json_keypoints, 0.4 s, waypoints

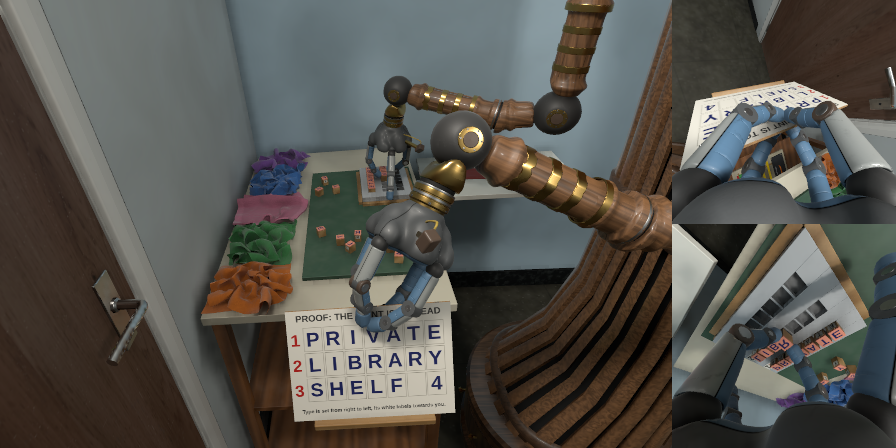R 534 -411 847, 14 -14 -98, 99 7 13, 19, tips 0 -18 179, 137 0 164, 0 20 179, -137 0 165. L 587 402 1028, 48 43 -76, 58 49 65, 4, tips 0 12 175, 11 0 175, 0 -12 176, -11 -1 176. Base. Camera 575 835 1484, 9 -83 -55, -100 -6 -8
{"right": {"points": [517.9, -394.0, 964.5, 515.3, -411.8, 844.3, 553.6, -409.3, 849.4], "thumb": [0.0, -18.2, 179.2], "index": [137.2, 0.0, 164.5], "middle": [0.2, 20.1, 179.3], "ring": [-136.8, 0.0, 164.9]}, "left": {"points": [529.9, 350.2, 1119.7, 594.4, 408.2, 1035.9, 580.5, 396.5, 1020.4], "thumb": [0.0, 11.8, 175.4], "index": [11.0, 0.0, 175.4], "middle": [-0.3, -11.7, 175.7], "ring": [-10.9, -0.7, 175.6]}, "base": [0.0, 0.0, 0.000]}

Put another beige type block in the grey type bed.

{"right": {"points": [524.2, -401.4, 963.8, 521.6, -410.7, 843.6, 545.8, -409.1, 845.4], "thumb": [0.0, -15.6, 177.8], "middle": [0.2, 16.3, 177.6]}, "left": {"points": [529.9, 350.9, 1121.0, 593.1, 407.0, 1035.3, 581.4, 397.0, 1022.4], "thumb": [-5.0, -9.1, 160.4], "index": [-23.0, -18.1, 145.4], "middle": [16.7, 26.3, 141.6], "ring": [23.1, 15.3, 146.6]}, "base": [-0.1, 0.5, 0.001]}
